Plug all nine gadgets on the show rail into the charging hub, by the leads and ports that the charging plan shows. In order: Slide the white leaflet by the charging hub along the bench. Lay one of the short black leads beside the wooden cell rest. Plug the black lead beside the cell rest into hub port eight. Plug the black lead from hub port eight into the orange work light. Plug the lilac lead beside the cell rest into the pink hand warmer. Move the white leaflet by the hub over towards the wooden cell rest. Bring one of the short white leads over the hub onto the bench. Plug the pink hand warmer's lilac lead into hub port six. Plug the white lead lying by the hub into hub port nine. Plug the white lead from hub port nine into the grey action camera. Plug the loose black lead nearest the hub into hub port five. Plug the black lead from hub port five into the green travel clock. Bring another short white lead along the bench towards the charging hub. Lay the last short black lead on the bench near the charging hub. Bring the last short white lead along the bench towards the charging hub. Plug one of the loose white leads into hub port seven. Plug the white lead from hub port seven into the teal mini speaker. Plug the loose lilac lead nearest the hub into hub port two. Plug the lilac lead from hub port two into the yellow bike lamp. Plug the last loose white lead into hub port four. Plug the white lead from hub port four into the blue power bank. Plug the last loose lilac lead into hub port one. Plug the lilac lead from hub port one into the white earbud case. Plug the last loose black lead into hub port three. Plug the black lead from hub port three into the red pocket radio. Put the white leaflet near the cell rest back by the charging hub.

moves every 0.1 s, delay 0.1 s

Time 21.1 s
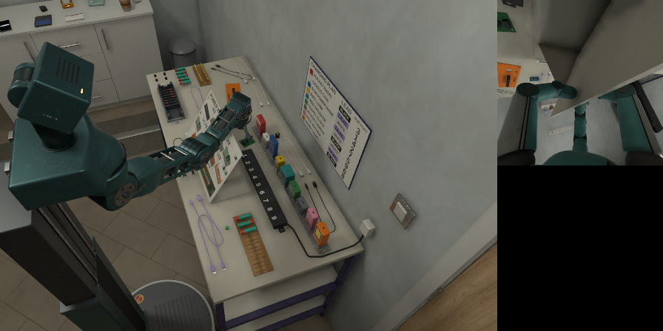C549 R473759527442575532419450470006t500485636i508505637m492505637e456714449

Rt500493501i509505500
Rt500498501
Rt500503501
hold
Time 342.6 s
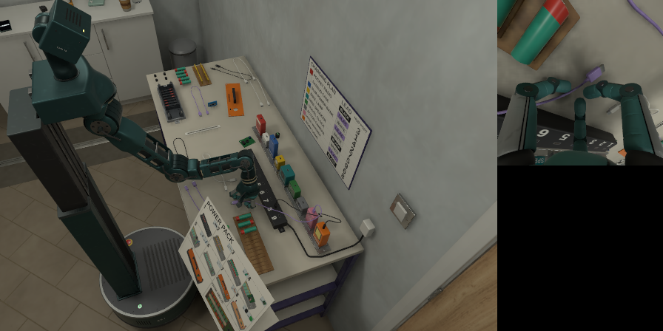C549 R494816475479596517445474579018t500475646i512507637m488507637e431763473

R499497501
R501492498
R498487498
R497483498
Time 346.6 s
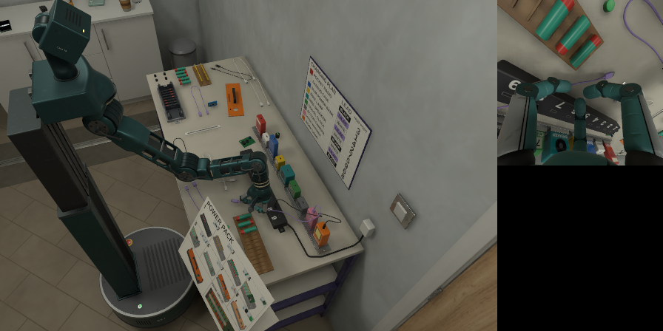C549 R506803460479596518445473579018t500475646i512507637m488507637e444753467

R495502505498503500500t500509491i501501500m498501500
R488504510495507500500t500508491
R480507517492512500500m498501500
R476508522490515500500
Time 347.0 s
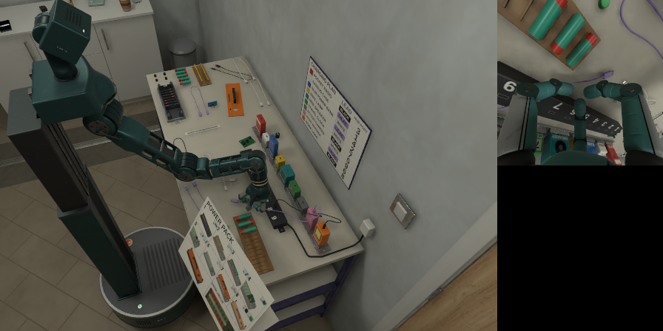C549 R504804462480597516449476583015t500482639i513508637m487507637e442755469

R476508521491514500500
R480506517492511500500
R485504511494508500500
R490503508496506500500
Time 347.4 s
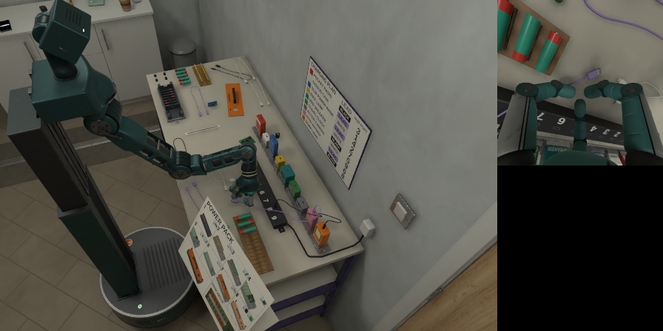C549 R495807470483598507466488593015t500484637i514508637m486508637e435761475

R493503504
R497501502499501500500
R499500501
hold
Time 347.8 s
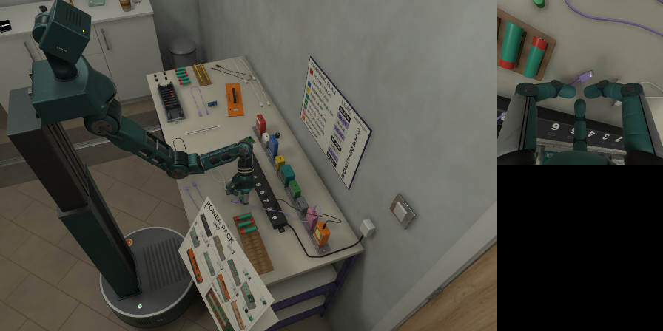C549 R492808472483599504471491595015t500484637i514508637m486508637e432762477

hold
R498506499500505500500
R497513498500509500500
R495516497500511500500
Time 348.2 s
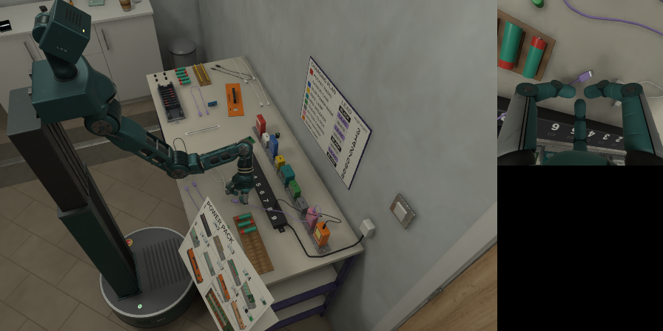C549 R492808472483599504473492596015t500484637i514508637m486508637e432762477

R496516497500511500500
R497517498500507500500
R499517500
R500514500
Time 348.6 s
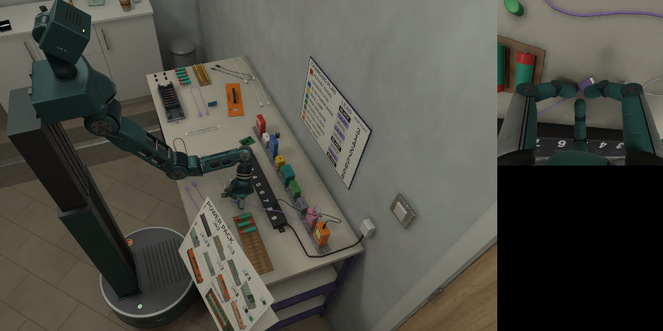C549 R490815471484599506487492599015t500484637i514508637m486508637e432763476

R500510500
R500509500
R500511500
Ri502501503
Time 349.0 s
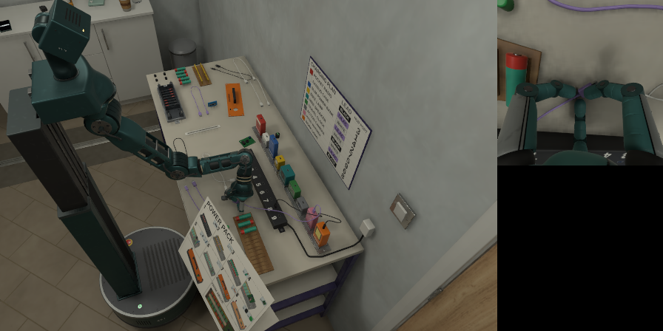C549 R490819471484599506487492599015t500484637i513507634m486508637e432763476

Ri502501505
hold
Ri503502506
R500508499t500502500i502501505m502499500
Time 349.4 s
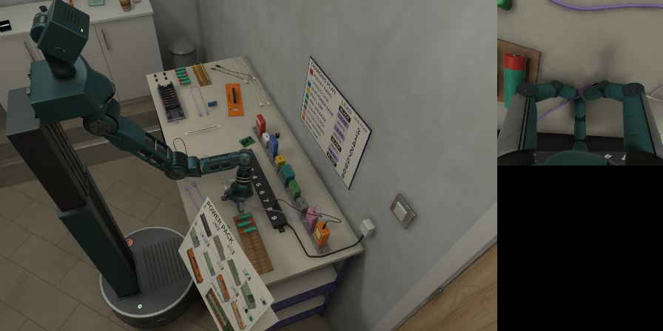C549 R490820471484599506487492599014t500484636i513508633m487508636e432763476

Rt500505500i499500504m504498500
R500509500
Rt500504500m504498500
Rt500499500m500500501
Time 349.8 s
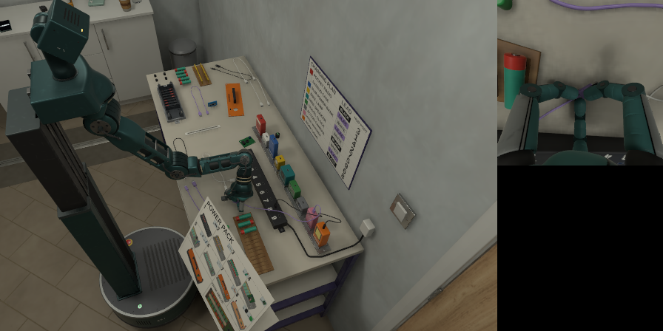C549 R490820471485599506487492599010t500488636i512507632m489506636e432763476

hold
Ri500500504m499500500
hold
hold
Ri500500505
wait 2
Rt500505497i498499501m507496495
Rt500511492i491495495m515492488
Rt500516488i485492489m520488481
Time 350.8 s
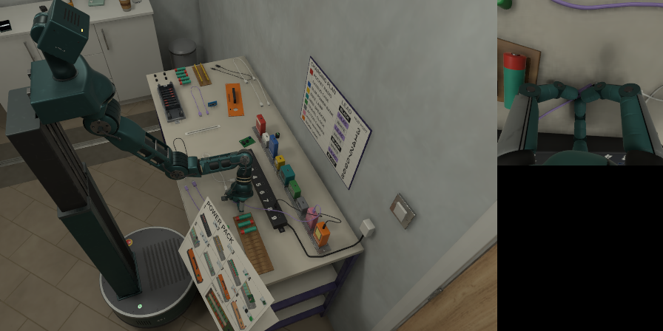C549 R490820471485599506487492599007t500487636i509505631m489506636e432763476

Ri488493492m520489482
R498505500t500513491i488493493m518490484
R498499500
R498492500
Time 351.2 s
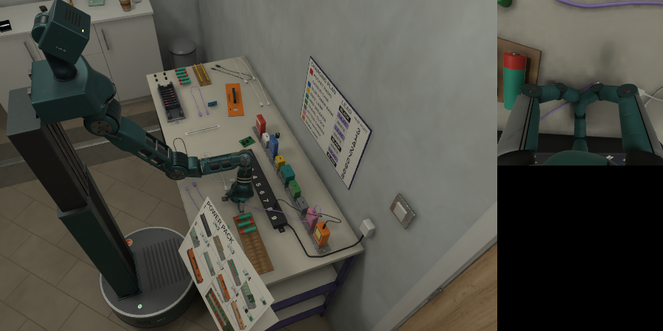C549 R490820471485599506487492599001t500491633i506504628m492505634e432763476

R499486500t500514490i487492492m519489483
R500482500t500512492i490494494m516491487
R500478500t500511493i491495495m514492488
R500476501m515491487
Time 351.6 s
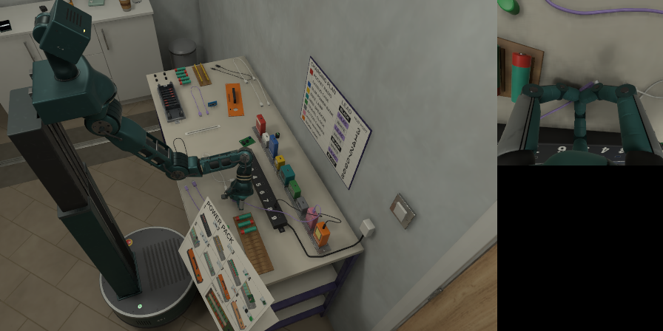C549 R490816471484599506487492599000t500491635i506503631m492504636e432763476

R500481501t500512492i490494493
R500488500
R500493500
Rm516491486
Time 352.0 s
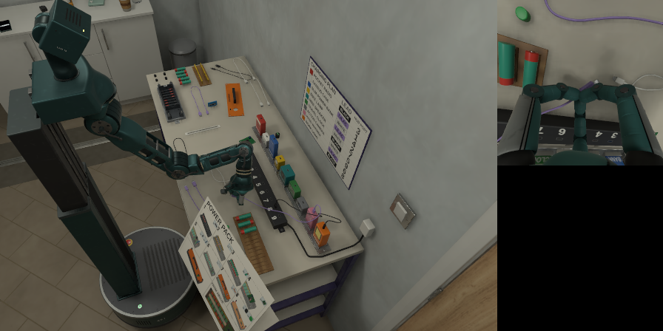C549 R490808471484599506487492599000t500491636i506503632m492504636e432762476

hold
hold
Ri499499504
Ri504502507
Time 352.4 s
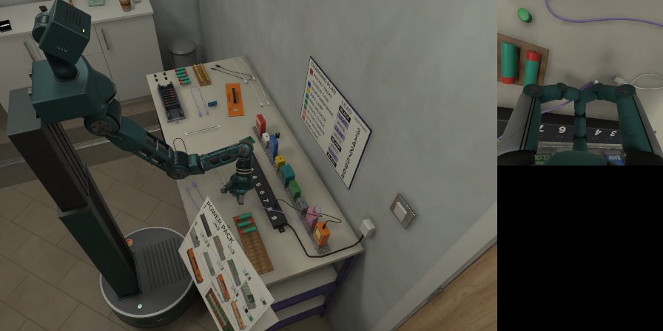C549 R490807472484599506487492599000t500491636i506503633m492504637e433762476

Ri505503506
Rt500512490i507504507
Ri509505508
Ri510506507
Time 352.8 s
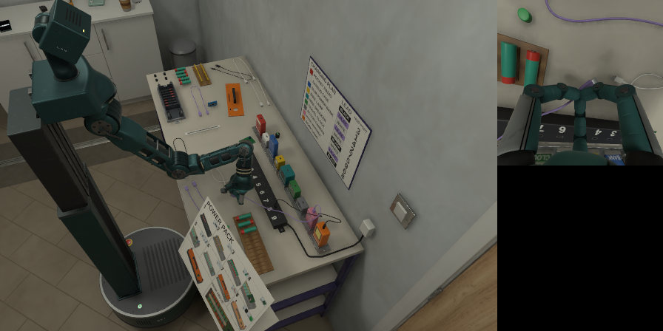C549 R490807472484599506487492599001t500491637i508505636m492504637e433762476

Ri510506507
hold
Ri498499503
Ri493496502
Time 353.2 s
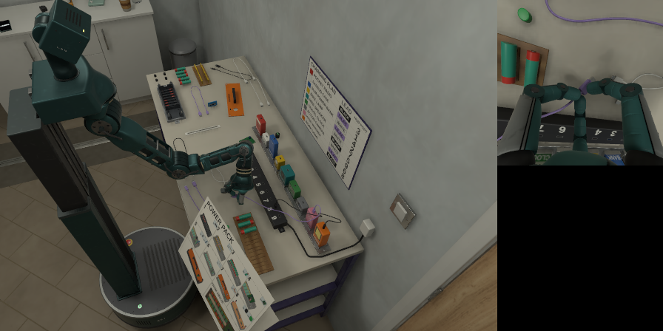C549 R490807472484599506487492599009t500491637i518511644m492504637e433762476

hold
Ri493496501
Ri494497501
Ri493496501
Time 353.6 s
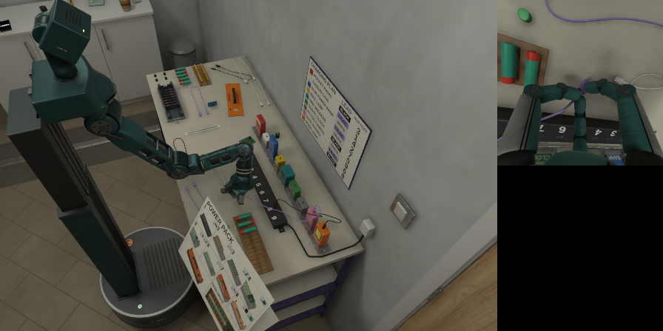C549 R490807472484599506487492599007t500491637i515509648m492504637e433762476

Ri492496501
Ri492496500
Ri492496500
Ri492496500
